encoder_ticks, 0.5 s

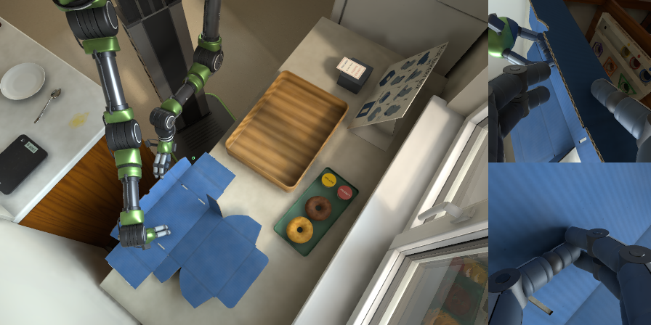R joints 26 42 41 -10 -87 -106, 614 -433 815, 0 54 -84, 21 83 52, 0, tips 0 0 142, 12 5 147, -12 9 146. L joints -62 15 86 -6 -80 16, 422 -318 883, 62 -63 -47, -33 33 -88, 35, tips 0 28 146, 12 -24 147, -12 -24 147. Torso joints 630. Base. Camera 999 -258 2120, -32 18 -93, 56 83 -3
2349,2527,2513,1937,1056,844,0,0,0,142,12,5,147,-12,9,146,1347,2222,3026,1981,1137,2229,35,0,28,146,12,-24,147,-12,-24,147,630,0,0,2048

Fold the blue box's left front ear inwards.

2345,2533,2479,1928,1070,850,0,0,-2,143,12,1,145,-12,0,145,1339,2201,3054,1983,1115,2236,33,0,26,146,12,-25,147,-12,-25,147,629,0,0,2048
